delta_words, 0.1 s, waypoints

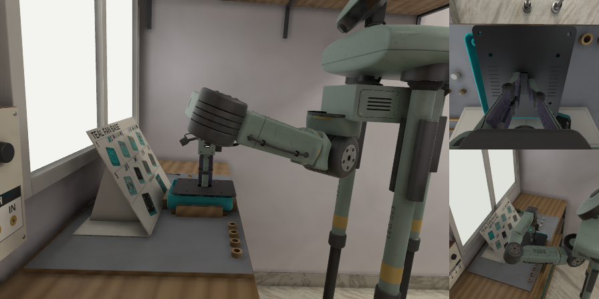R -47 282 928, -1 100 0, 5 0 -100, 13. Base. Camera 1144, 1 19 98, 100 -6 0

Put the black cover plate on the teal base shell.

R left 4 away 6 tipaway 0 close 6 B500500500
